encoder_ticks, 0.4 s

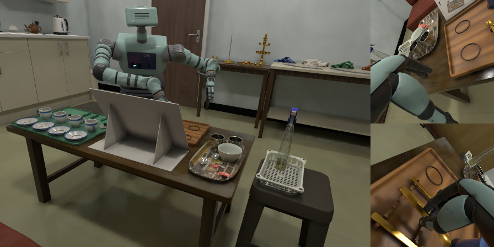R joints 99 20 -80 86 67 -59 49, 531 171 58, -1 -1 -100, 45 89 -1, 6, tips 13 30 105, 18 49 105, 4 48 106. L joints -9 63 41 135 85 -83 48, 450 420 165, 0 0 -100, -100 0 0, 81, tips 13 11 103, 18 -89 104, 3 -89 105. Torso joints 17. Base. Camera 1774 108 497, -92 12 -36, 11 99 6
3173,2272,1143,3024,2807,1381,2607,6,13,30,105,18,49,105,4,48,106,1948,2764,2513,3582,3014,1102,2596,81,13,11,103,18,-89,104,3,-89,105,17,0,0,2048

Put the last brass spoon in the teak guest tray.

3150,2251,1138,2992,2769,1405,2601,0,13,34,103,18,47,105,4,46,105,1948,2763,2513,3582,3014,1103,2595,81,13,10,103,18,-89,104,3,-90,105,17,0,0,2048
